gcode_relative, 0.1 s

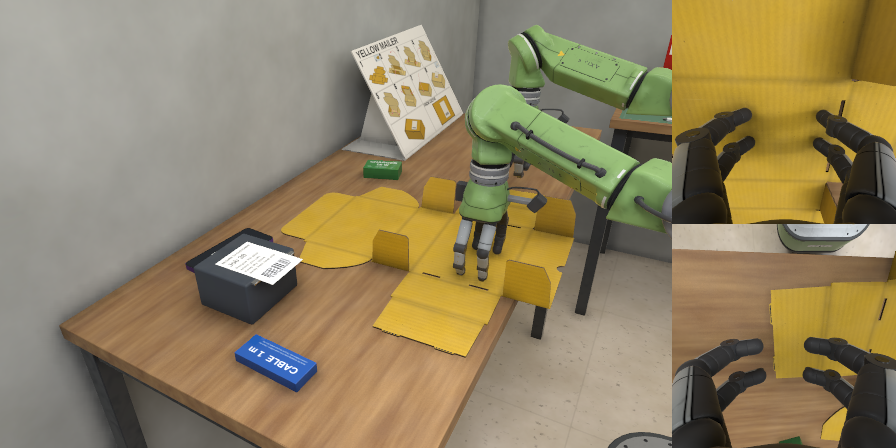R 523 -265 48, 0 9 -100, 0 100 9, 40, tips 18 -28 131, 18 28 131, -18 28 131, -18 -28 131. L 504 42 16, 1 0 -100, 1 100 0, 71, tips 18 43 146, 18 -44 145, -18 -43 145, -18 44 145. Base. Camera 322 805 512, 46 -75 -48, -87 -50 -5

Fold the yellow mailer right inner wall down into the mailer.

T1 G91 G1 X-0.4 Y-0.7 Z-2.1 A0.0 B0.0 C0.0 S40.2
T2 G91 G1 X0.0 Y0.0 Z0.0 A0.0 B0.0 C0.0 S69.1
